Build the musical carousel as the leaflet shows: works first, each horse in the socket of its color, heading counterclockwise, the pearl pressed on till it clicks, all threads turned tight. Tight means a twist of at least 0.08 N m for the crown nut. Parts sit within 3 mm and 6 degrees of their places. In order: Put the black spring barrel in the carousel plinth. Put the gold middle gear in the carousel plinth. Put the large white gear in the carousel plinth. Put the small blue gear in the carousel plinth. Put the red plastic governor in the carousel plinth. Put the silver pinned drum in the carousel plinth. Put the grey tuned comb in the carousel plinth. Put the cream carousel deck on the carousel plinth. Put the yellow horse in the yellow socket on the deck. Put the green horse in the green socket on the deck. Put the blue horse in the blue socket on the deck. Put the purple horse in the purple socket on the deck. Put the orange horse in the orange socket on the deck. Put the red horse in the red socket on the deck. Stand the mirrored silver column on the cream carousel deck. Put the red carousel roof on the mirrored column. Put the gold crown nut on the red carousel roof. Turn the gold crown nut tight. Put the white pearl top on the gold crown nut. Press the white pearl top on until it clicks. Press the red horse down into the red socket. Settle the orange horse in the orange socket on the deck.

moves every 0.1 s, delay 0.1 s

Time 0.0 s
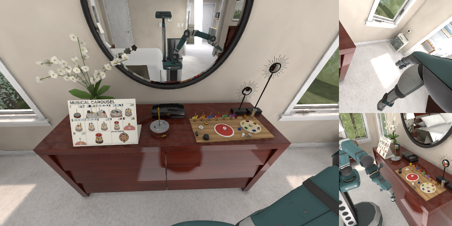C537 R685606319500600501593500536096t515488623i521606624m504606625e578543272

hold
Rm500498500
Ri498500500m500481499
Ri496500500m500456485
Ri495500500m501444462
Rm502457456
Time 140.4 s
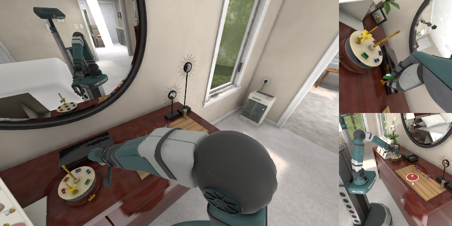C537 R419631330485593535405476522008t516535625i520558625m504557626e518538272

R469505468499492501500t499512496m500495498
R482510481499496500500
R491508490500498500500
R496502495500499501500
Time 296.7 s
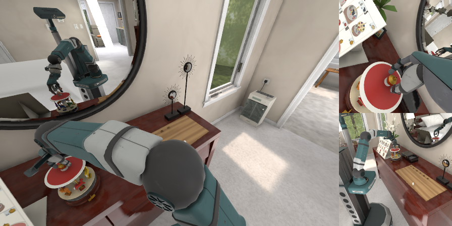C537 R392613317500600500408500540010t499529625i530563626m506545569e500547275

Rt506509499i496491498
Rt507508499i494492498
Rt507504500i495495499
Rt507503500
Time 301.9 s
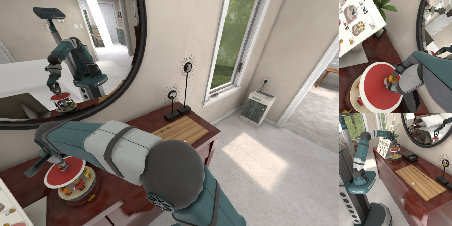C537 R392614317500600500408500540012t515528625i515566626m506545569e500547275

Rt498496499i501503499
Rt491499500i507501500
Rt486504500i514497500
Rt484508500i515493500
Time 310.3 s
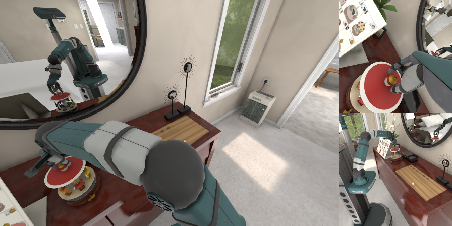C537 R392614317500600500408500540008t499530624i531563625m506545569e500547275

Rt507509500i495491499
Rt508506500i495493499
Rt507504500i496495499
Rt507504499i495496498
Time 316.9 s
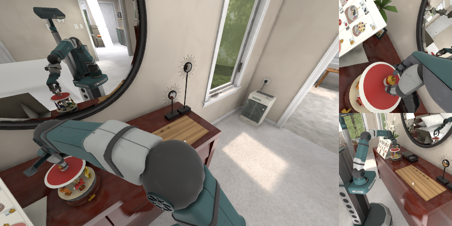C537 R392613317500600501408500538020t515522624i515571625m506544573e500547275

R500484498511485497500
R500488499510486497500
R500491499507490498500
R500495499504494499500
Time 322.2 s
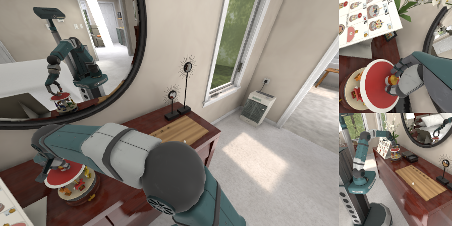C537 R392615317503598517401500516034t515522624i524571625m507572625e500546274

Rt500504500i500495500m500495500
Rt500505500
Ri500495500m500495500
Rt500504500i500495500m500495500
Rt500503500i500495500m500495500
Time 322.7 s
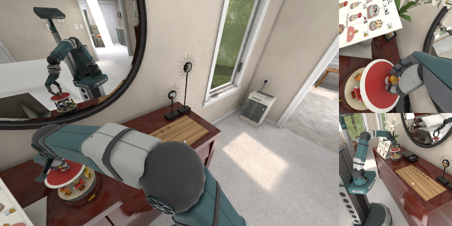C537 R392615317503598517401500516025t515526624i524566625m507567625e500546274

Rt500503500i500495500m500498500
Ri500498499m500498499
Rt501512497i499494498m499494497
Rt502521493i498490496m499489495
Rt502517494i498492497m499491496
Rt501517495i498491498m500490497
Ri499491498
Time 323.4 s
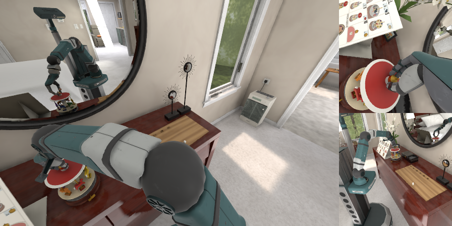C537 R392615317503598517401500516018t515530624i524562625m506564625e500546274

hold
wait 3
R501500501496505501500
R501499502493510501500
R501499502491513502500
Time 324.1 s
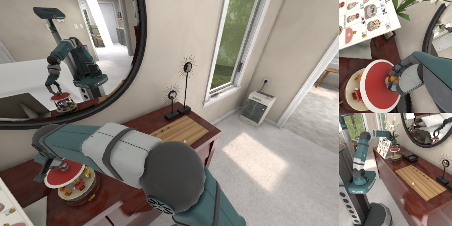C537 R392615317503599513402500521018t515530624i524561625m506564626e500546274

R501500503490515503500t502519494i498491497m499489496
R502500503490515504500t504522492i498491496m499488494
R502500503491515504500t505524491i497489496m499486494
R502500503491514504500t506524491
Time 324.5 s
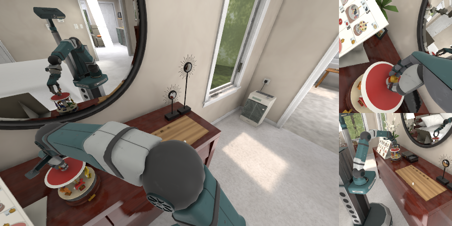C537 R392615317499600499409500541017t513530624i524560625m506565625e501547275

R502499503492513504500
R502499503493511504500
R502500503494510504500
hold
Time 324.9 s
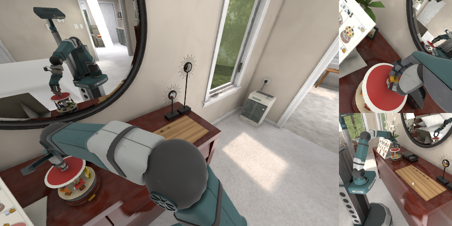C537 R392615317492599488418500557017t512531624i524560625m506565625e502546275

R502499502499502501500
Rt508524491
hold
hold
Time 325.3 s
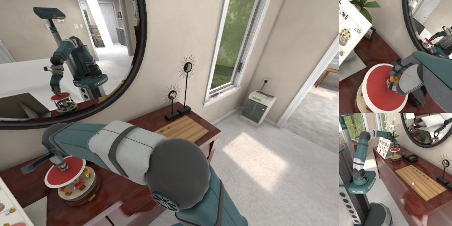C537 R392615317490599487420500559017t513531624i524560625m506565625e502546275

R501500500
hold
hold
hold
R500500500
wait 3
R501499500504493497500t505517495i499492497m500490496
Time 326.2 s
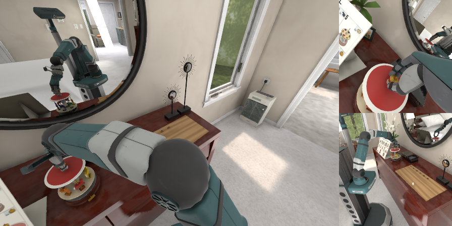C537 R392615317489599487420499559017t514531624i524560625m506565625e502546275

R500499500508487494500t501505499i500498499m500497499
R500499500509485494500t499499500i500501500m500501500
R500499499510485495500t498497500i499503500m500504500
R500500498510485496500t498497500i499503500
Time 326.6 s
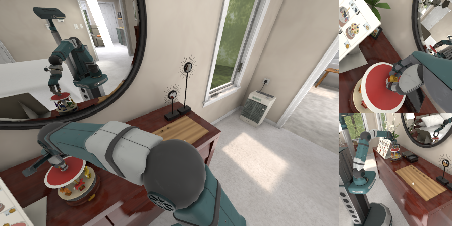C537 R392615317498600495411500546019t516529624i524562626m506565625e501546275

R500500498510485496500
R500500498510486497500m500499500
R500500498509487498500m500499500
R500500498506492499500
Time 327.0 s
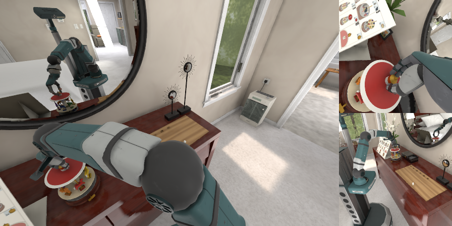C537 R392615317503599511403500525025t514527624i523565626m506568625e500547275

hold
hold
Rt501500500i500502500
Rt501505500i500494500m500495500
Ri500495500
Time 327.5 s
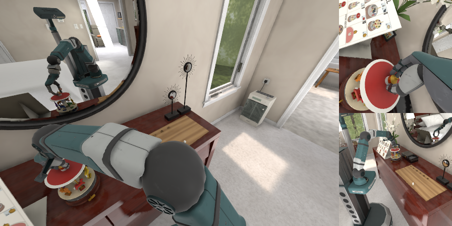C537 R392615317502599516402500517025t514527624i523566626m506567625e500546274

Ri500494500m501495500
Rt501505499i500497499m500498499
Rt502515496i499493497m500494497
Rt503524491i498489495m499489494
Rt503525490i498488495m499488494
Rt503525491i498487496m500487495
hold
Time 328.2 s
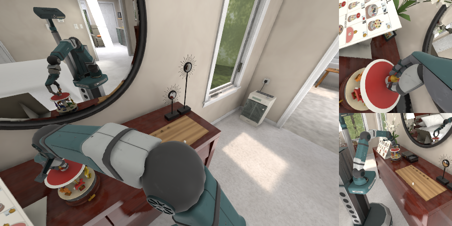C537 R392615317502599516402500518017t515531624i524561625m507564625e500546274

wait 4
R500499500496505500500
R500499501493510501500
R501499502491513502500
R501499502491514503500
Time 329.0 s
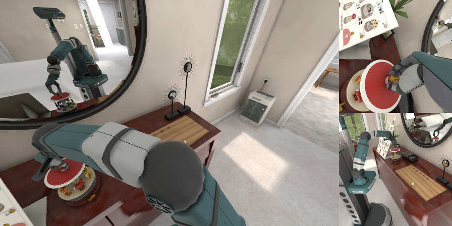C537 R392615317503599510403500525017t514530624i525561625m507564625e500547275

R501499502491514504500
R501499502492513504500
R502500503492512504500t508525491
R502500503492512504500
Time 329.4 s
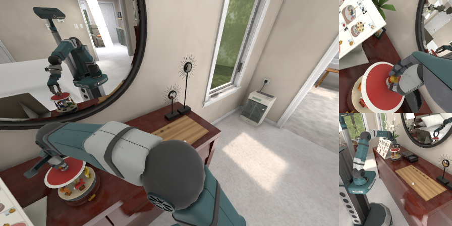C537 R392615317498600497410500544017t510531624i525559625m507565625e501547275

R502500502493511503500
R502500502495508503500t511525491i497490496m498485494
hold
R502499502499502501500
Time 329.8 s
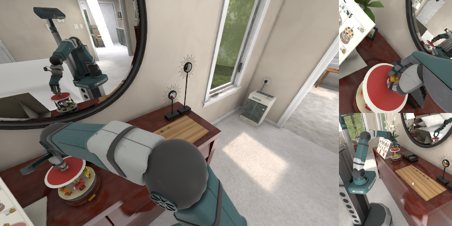C537 R392615317492599488417500556016t512531624i525559625m508565625e502546275

hold
hold
R501500500500500500500
hold
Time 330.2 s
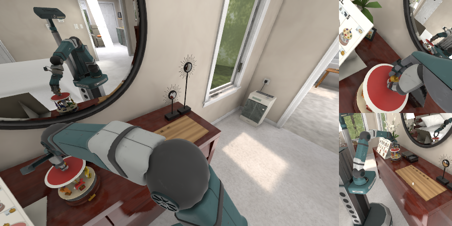C537 R392615317490599487419499558016t514531624i524559625m507565625e502546275

hold
hold
R501500500500500500500
hold
R501500501t504524491i498491497m499483493
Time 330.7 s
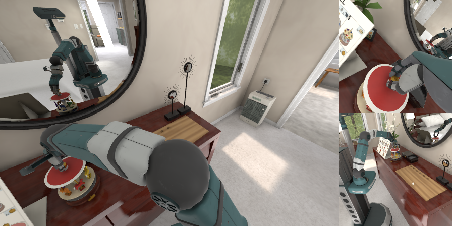C537 R391615316490599488418499558013t518534623i523557624m506565625e502546275

hold
Rt496518493m499483493
Rt495517493i499492497m500486495
Rt494510495
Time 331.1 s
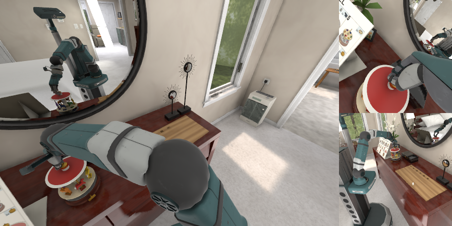C537 R391614317490599488419499558000t524547619i522554624m505558623e502546275

Rt494508496
R502501499500499499500t495506496
R503500500503494497500t494499499i499498499m500496499
R503500501507489495500t492486503i500507501m500504501
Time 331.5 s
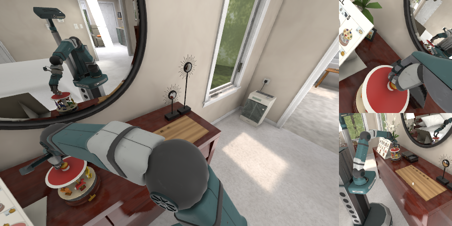C537 R391614317490599488418499558000t524548619i524556624m506557623e502546275

R502500500509486494500t491476505i501513502m501510502
R501501499510485494500t491475505i501513502m501511502
R502503499510485495500t491475505i500508501m500507501
R500500498510485496500t493486502i500502500m500501500
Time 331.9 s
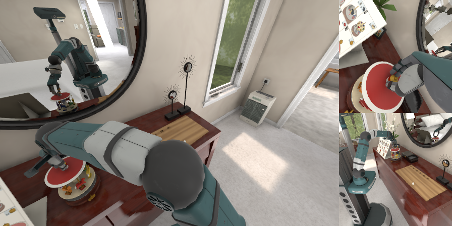C537 R392614317499600499409500541021t519531622i524567626m507567625e500547275

R499499497510485497500t499498501
R499500497510486498500t501504500
R500500498506491499500t502506500i500499500
Rt502504500
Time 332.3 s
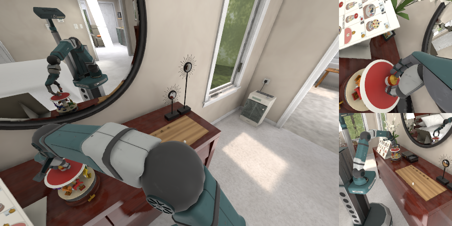C537 R392615317503599514402500520033t513521624i524569626m507568625e500547274

R500500500t501503500i500499499
hold
Rt500504500i500492499m500495500
Ri500495500
Rt500503500i500495500m500495500
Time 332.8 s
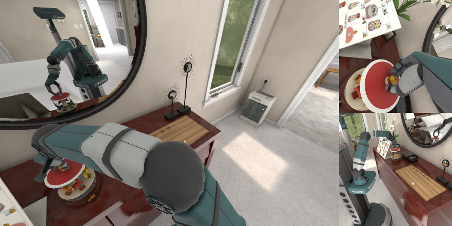C537 R392615317503599516402500517026t515526624i524567625m507567625e500546274

Rt500501500i500497500m500500499
Rt501508498i499495499m500495498
Rt502518495i498491497m499490496
Rt502521493i498490496m499488495
R501500500t501516495i499492497m499491496
Rt501516495m500490496
Rm500490497
Ri498492498
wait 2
R501500500499501500500
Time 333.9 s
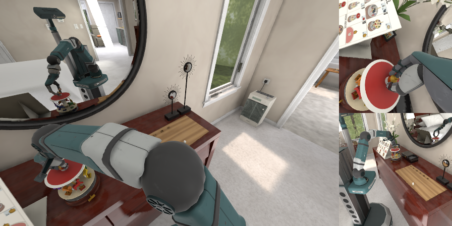C537 R392615317503599516402500517018t515530624i524561625m506564626e500546274

R501500501496505500500
R501500502493510501500t501517495i498491497m499489496
R501500502491513503500t502520494i498489496m499488495
R501500502491514503500t503522492m499487494
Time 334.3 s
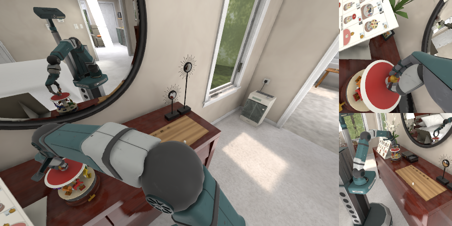C537 R392615317503599510403500525018t514530624i524561625m506564626e500547275

R502500503491514503500t505524492i498489496m500486494
R502500503491513504500
R502500503492513504500
R502500503492512504500
